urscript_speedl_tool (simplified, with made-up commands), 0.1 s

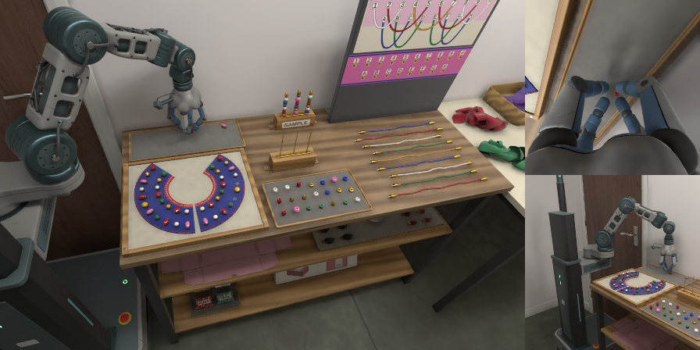R -205 740 879, 1 100 0, -1 0 100, 22, tips 0 -21 157, 21 0 157, 0 21 157, -20 0 157. Base. Camera 787, 5 74 67, 100 -7 0

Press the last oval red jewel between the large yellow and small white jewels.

speedl(in_tool([0.014, 0.014, 0.012, 0.01, -0.01, -0.09]), a=5)
rq_move(220)
set_thumb([0.000, 0.000, 0.000])
set_index([0.000, 0.000, 0.000])
set_middle([0.000, 0.000, 0.000])
set_ring([0.000, 0.000, 0.000])
set_base([0.000, 0.000, 0.00])
